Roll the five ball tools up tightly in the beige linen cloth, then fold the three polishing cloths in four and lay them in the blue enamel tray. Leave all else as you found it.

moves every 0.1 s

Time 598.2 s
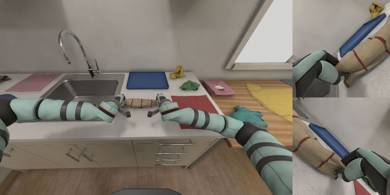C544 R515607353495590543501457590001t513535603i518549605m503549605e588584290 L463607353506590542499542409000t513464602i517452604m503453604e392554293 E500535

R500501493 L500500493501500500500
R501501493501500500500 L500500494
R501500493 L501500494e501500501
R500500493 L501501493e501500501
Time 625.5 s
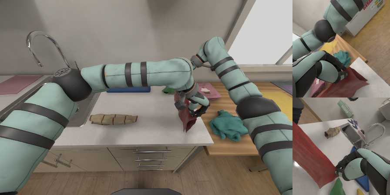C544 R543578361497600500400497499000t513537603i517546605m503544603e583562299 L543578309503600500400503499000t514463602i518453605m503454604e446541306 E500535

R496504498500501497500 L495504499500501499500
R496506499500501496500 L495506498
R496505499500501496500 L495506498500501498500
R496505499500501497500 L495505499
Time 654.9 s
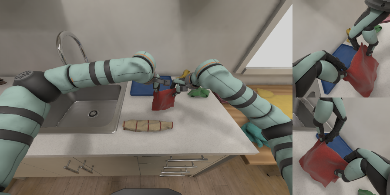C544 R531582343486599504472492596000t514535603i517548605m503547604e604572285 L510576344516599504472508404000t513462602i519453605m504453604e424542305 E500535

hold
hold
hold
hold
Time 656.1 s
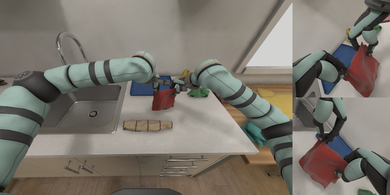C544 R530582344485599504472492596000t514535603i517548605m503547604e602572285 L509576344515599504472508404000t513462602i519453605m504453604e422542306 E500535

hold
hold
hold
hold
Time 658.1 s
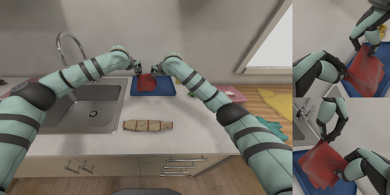C544 R508580382486596525472472592000t514535603i517548605m503547604e571571301 L486574382515596525473529408000t513462602i519453605m504453604e415550304 E500535

R489500522506500501500 L490500522505500500500
R489500522505500501500 L489500522506500500500
R490500523505501500500 L489500522506500500500
R489499523506501500500 L490500522505500500500
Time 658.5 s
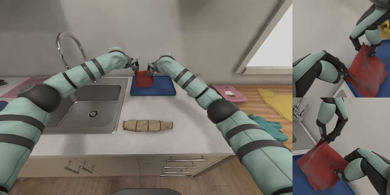C544 R503581393486594532472465590000t514535603i517548605m503547604e562568303 L481575393515593532472535411000t513462602i519454605m504453604e417553305 E500535

R490500522505500500500 L490500522505500499500
R495501519504500500500 L494501518
R499502515 L498503515502500500500
R501503513502500500500 L501503514503500501500
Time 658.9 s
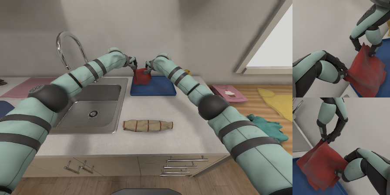C544 R500582402486592536472461588000t514535603i517548605m503547604e553564304 L479576402516592536473539412000t513462602i519454605m504453604e423554306 E500535

R501504513502500500500 L501503513
R500503513502500501500i499478489 L500503513502499500500
R500503512502500500500 L500503512
R501504505502500500500 L500504506
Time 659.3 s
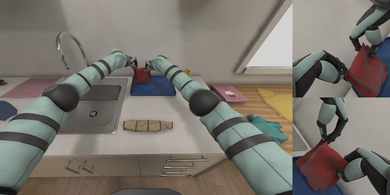C544 R500585410485591538472459587000t515535603i518548605m503547605e541558304 L478579410516591539473542413000t513462602i519454605m504453604e431554307 E500535

R501504498t502526486 L500504499501500500500
R502505496 L501504497
R501504496 L501504497
R501502495 L500503497
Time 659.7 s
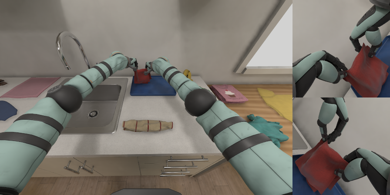C544 R500588411485591539472458586000t515535603i518548606m503548605e539557304 L479582410516591539473542414000t513462602i519454605m504453604e432556307 E500535

R501499495
Rm501490495
hold
hold
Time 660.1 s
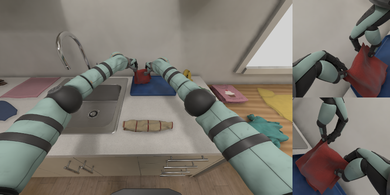C544 R500588411485591539472458586000t515535603i518548606m503548605e539558304 L479582410516591539473542414000t513462602i519454605m504453604e432556307 E500535

hold
hold
L501498496
hold
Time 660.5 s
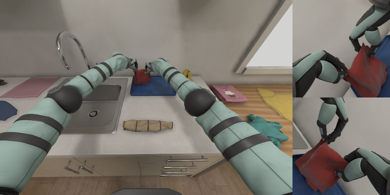C544 R500588411485591539472458586000t515535603i518548606m504548605e539558304 L479582410516591539473542414000t513462602i519454605m504453604e432556307 E500535

L500498496
hold
hold
hold
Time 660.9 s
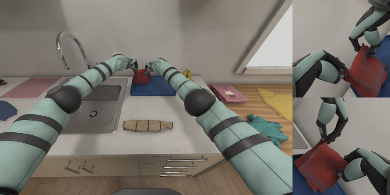C544 R500588411485591539472458586000t515535603i518548606m504548605e539558304 L479582410516591539473542414000t513462602i519454605m504453604e431556307 E500535

hold
hold
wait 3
R501500492 L500500494
R501503488 L500503490
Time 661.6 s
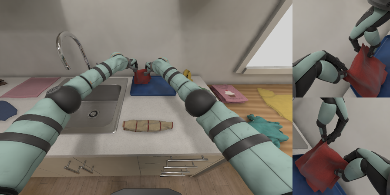C544 R500588410485591539472458586000t515535603i518548606m504548605e542560304 L479582409516591539473542414000t513462602i519454605m504453604e430556307 E500535

R501504487 L501504488e489502498
R501504488500500500500 L501504487
R501505488 L500505487
R501507488 L499507488
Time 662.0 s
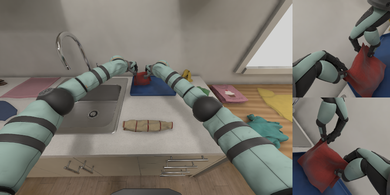C544 R500591406486591540472458586000t515535603i518548606m504548605e550567304 L479585405516591540473542414000t513462602i519454605m504453604e424558306 E500535

R501507488 L500508488
R500507489 L500509488
R501507489e508507499 L501508487
R501507489 L500508487
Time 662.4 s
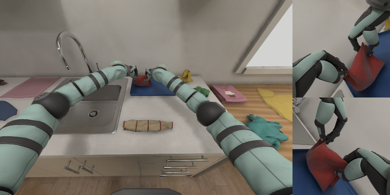C544 R500595402486591540472458586000t515535603i518548606m504548605e555572303 L479589400516591540473542414000t513462602i519454605m504453604e419561304 E500535

R501508489 L500509487
R500508490 L500510487
R500508490 L500510487
R500508489 L500510487
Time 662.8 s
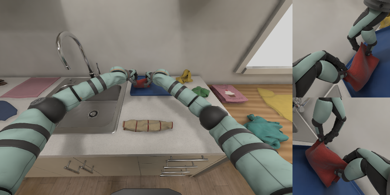C544 R500599398486591540472458586000t515535603i518548606m504548605e558576301 L478594395516590540473543414000t513462602i519454605m504453604e415565303 E500535

R501508489 L501510487
R501507490 L501509488
R500506491 L500509489
R500505492499500500500 L500507490499500500500
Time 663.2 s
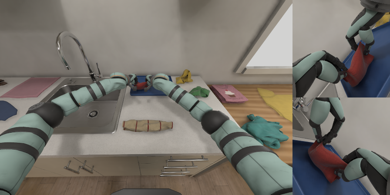C544 R500603394486591540472458586000t515535603i518548606m504548605e561581300 L479599391516591540473542414000t513462602i519454605m504453604e412569301 E500535

R501505493 L500507490
R501504493 L500507491499500500500
R500504492499500500500 L500507491
R501504493 L500507491499500500500t504475486
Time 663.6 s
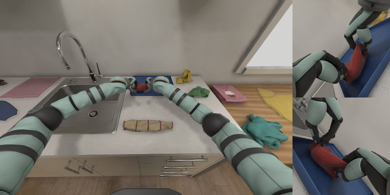C544 R500606391486591538472459587000t515535603i518548606m504548605e562583299 L478603387516591538473541413000t513462602i519454605m504453604e410572300 E500535

R501503494499500500500 L500505491
R501501494 L500503492
R500500494 L500502493499500500500m500510496
R500500494499500500500 L500502494
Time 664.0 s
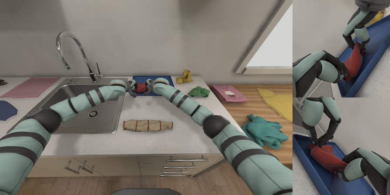C544 R500608389486592537472460587000t515535603i518548606m504548605e563585298 L478605384516592537473540412000t513462603i519454605m504453605e408573298 E500535

R501501494 L500503494
R501500495 L500503494499500500500i497520490
R500499496 L500501495
Lm501509495
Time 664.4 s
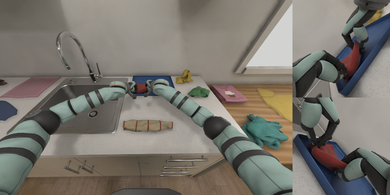C544 R500608387486592537472461588000t515535603i518548606m504548605e564586297 L478607382516592536473539412000t513461602i518454605m503454605e407574298 E500535

Lt504476486
R501499499
Rt502526486
R501498498499500500500t501519491i499483493m500493497 L500498498t503483491i498515493m501506496
R501497498t499505498i499494497m500499499 L500497498t501498499i499505498m501501499
R501496498499500501500t498493501i500503499m500504500 L500496497499500500500t500511502i499495500m500495500
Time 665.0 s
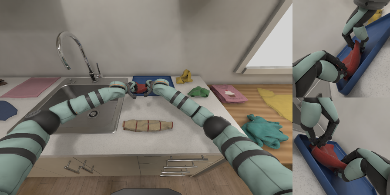C544 R500608387486592536472462588000t515535603i518548606m504548605e564586297 L478607382516592536473539412000t513461602i520454605m503454605e407574298 E500535

R500495497499500501500i500503500m500503501 L501495497t499510502i498497500m500497501
R500495497499500500500t498488501i500508500m500508501 L501496497499500500500t500515502i498491500m500492501e501493503
R500496497499500500500t499494501i500504500m500503500 L501496497498500500500t500506501i499496501m500497501e501493502
R500496497499500500500t500492501i500507500m500507500 L500495497t500508500i500493500m500493500
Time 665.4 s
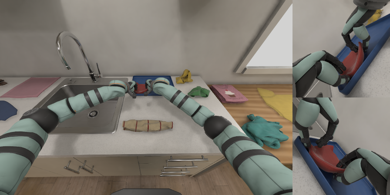C544 R500607386486593534472463589017t512525604i518554605m504554605e564585297 L478606381516593534473537411015t512474605i517447605m504447605e407572298 E500535

R500496497499500500500 L500496497t500506500i501495500m500494500
Rt500497500
R501497498m500501500 Lt500505500m500498500
Lt500505500i500499500
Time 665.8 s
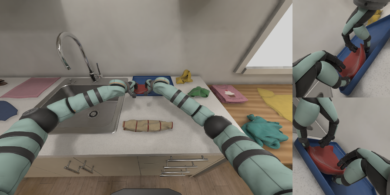C544 R500607386486593533472464589025t513520605i518558605m504559606e564585298 L478605380516593533473537411023t513478604i518442605m503441605e407572298 E500535

hold
Lt500505501
hold
R500498497t500499500i500501500m500501500 L500497498
R500496494 L500495497
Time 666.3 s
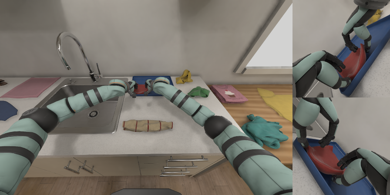C544 R500606386486593533472464589025t513521605i518558605m504559605e564585297 L478605380516593533473537411025t513479604i518441605m503441605e406572298 E500535

R500494492t500499500 L500493496t500504501
R500493491t500499500 L501492495t500501500
R501494491 L500491494t500498500
R501494490 L498490492
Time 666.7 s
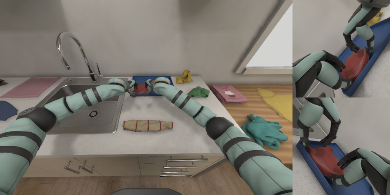C544 R500604383486593533472464589027t512519605i518559605m504560606e566586297 L478602379516593534473537411028t513482605i518441605m503441605e405571298 E500535

R500494489e505499500 L498489491
R500494489 L497489492
R502492488498501500500 L496489491498500500500
R505488485495502501500 L495488489495499500500
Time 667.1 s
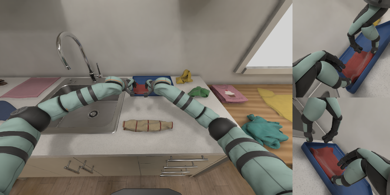C544 R500602378486593532473465590027t512519605i518559605m504560606e569586296 L476598375516593533473536411027t513481605i518441605m503441605e402568297 E500535

R507486484494503501500 L494488487493498500500
R508485484493504501500 L494488487493497499500
R509485485493504501500 L493489487493497499500i500499500m500499500
R508485485493504501500 L493489487493497500500
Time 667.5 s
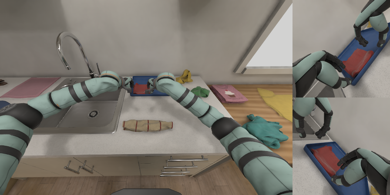C544 R503597372485596525478472593027t512519605i518559605m504560606e571585296 L474594371516596525477528407027t513481605i518441605m503441605e399564296 E500535

R508485485493504501500 L494488487493497500500
R508485484493504501500 L493488488493498499500
R506488488495503500500 L495491490495498499500
R503494494 L498495495498499500500
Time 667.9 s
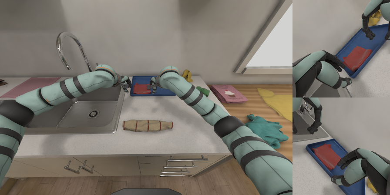C544 R506591365485598516484482597028t512519605i518559605m504560606e573583297 L470590365516598515481518403027t513481605i518441605m503440605e396559295 E500535

R501498498499500500500
hold
hold
hold
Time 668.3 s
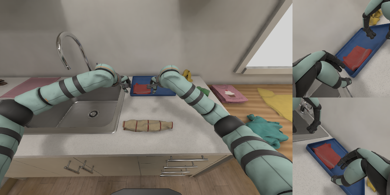C544 R507591365485598515484483597028t512519605i518559605m504560606e573583297 L470589365516598514481517403027t513481605i518441605m503440605e396559295 E500535

hold
L500498500
hold
hold
hold
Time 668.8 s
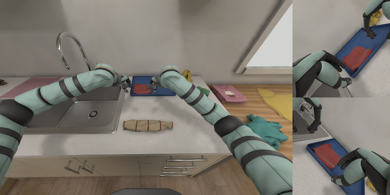C544 R507591365485598515484483597028t512519605i518559605m504560606e573583297 L470589365516598514481517403027t513481605i518441605m503440605e396559295 E500535

B500497500
B500489500
B500477500
B500465500
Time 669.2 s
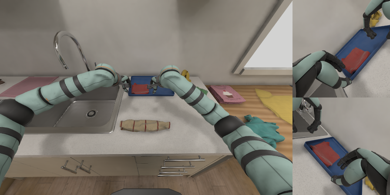C544 R508591365486598515484483597028t512519605i518559605m504560606e574583297 L471590365517598514481517403027t513481605i518441605m503440605e397559296 E500535

B499455500
B499447500
B499441500
B499438500
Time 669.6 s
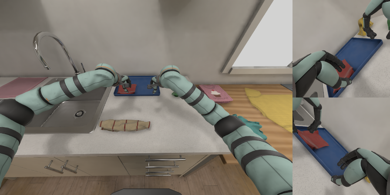C544 R507591365485598515484483597028t512519605i518559605m504560606e574583297 L471589365516598514481517403027t513481605i518441605m503440605e397559296 E500535

B499438500
B500439500
B500443500
L500499499 B499450500
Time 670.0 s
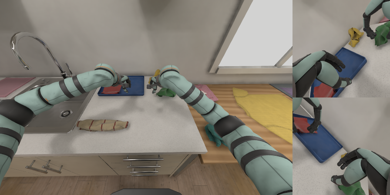C544 R506591365485598515484483597028t512519605i518559605m504560606e572583297 L470589365516598514481517403027t513481605i518441605m503440605e396559295 E500535

B499459500
B500469500
B500480500
hold
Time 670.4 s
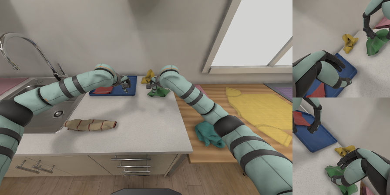C544 R506591365485598515484483597028t512519605i518559605m504560606e570583297 L469589365515598514481517403027t513481605i518441605m503440605e394559295 E500535

hold
hold
hold
hold
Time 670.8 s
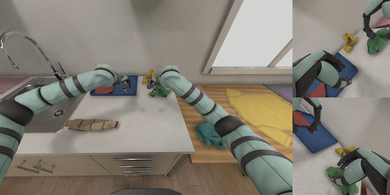C544 R507591365486598515484483597028t512519605i518559605m504560606e574583297 L471590365516598514481517403027t513481605i518441605m503440605e398559295 E500535

hold
hold
hold
hold
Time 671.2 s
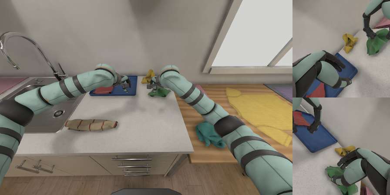C544 R507591365485598515484483597028t512519605i518559605m504560606e573583297 L470589365516598514481517403027t513481605i518441605m503440605e396559295 E500535

R509498500499502500500 L507499500499498500500
R519498501497503500500 L514499501497497500500t500501500
R523499501496503500500 L518499501496497500500
R524498502496504500500 L518499502496496500500
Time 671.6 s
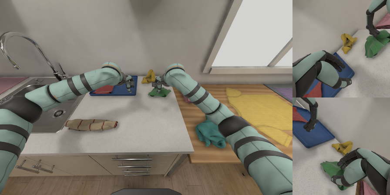C544 R513591365486598512488487598028t512519605i518559605m504560606e576582296 L475590366515598511485513402028t513481605i518441605m503440605e402558298 E500535

R522498502496504500500 L517499501497496500500
R521498501496504500500t500499500i500501500m500501500 L516499501497496500500i500499500m500499500
R521498501497504500500 L515499501496496500500
R522498502497504500500 L516499501496496500500
